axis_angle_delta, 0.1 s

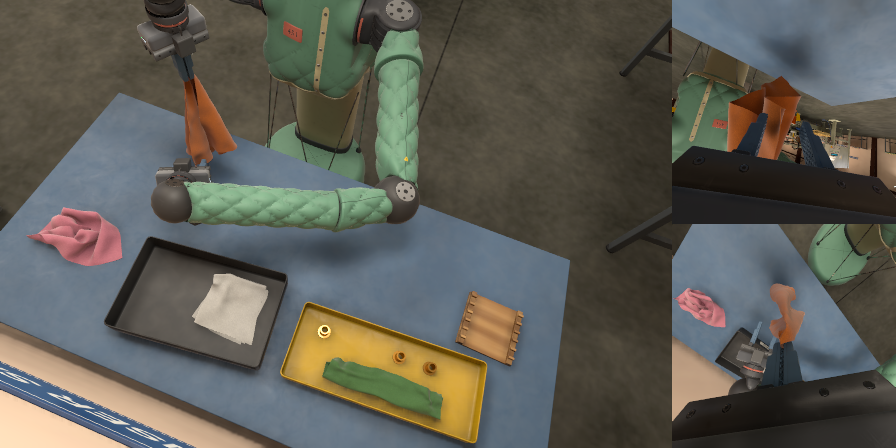R 620 -84 437, 0 0 -100, -86 50 0, 2. L 693 -85 207, -74 -35 -58, 43 -90 0, 45. Base. Camera 1150 373 1089, -45 -8 -89, -35 93 9

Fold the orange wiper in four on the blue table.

right position: 0.0 0.0 0.0; gripper: 0.0
left position: -1.4 -0.7 -1.1; rotation: -0.23 -0.28 0.93 0.1
base: 0.0 0.0 0.0
